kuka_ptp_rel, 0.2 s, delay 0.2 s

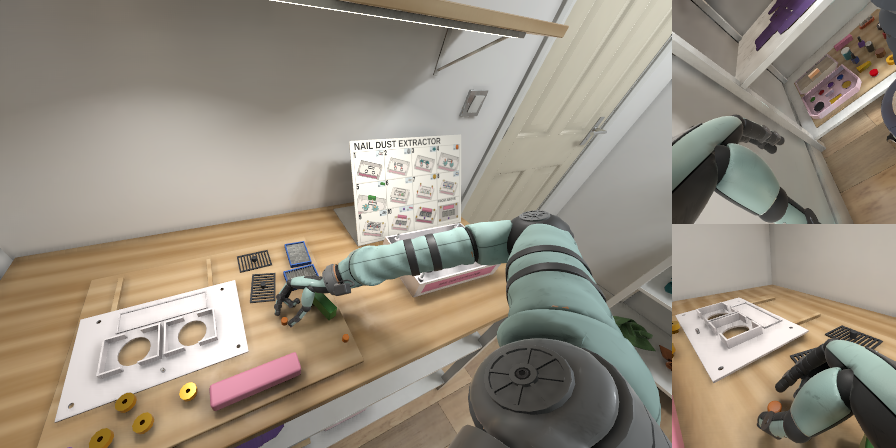R joints 47 84 -66 120 117 -14 15, 420 -182 830, -22 67 -71, 95 31 0, 14, tips 12 21 104, 13 58 105, 5 36 63. L joints -37 25 -17 81 39 9 -22, 70 331 469, 0 0 -100, -100 0 0, 81, tips 13 10 103, 18 -89 104, 3 -89 105. Torso joints 194. Base. Head -37 31. Camera 161 -55 1324, 58 -51 -63, -59 -80 11

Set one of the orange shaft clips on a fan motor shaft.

R: PTP_REL {A1 1.52, A2 2.46, A3 2.90, A4 1.88, A5 2.13, A6 -3.76, A7 -0.80}
R: GRIP(14.0)
